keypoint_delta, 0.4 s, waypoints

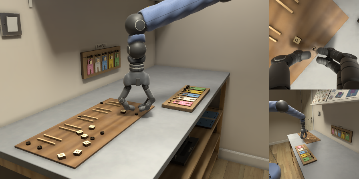R 12 384 993, 1 100 0, 99 -1 11, 15, tips 0 -20 159, 15 18 160, -15 17 160. Base. Camera 418, 0 28 96, 100 -1 0

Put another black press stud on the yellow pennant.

R502520500503499501494499500t500500500i500500500m500500500 B500500500
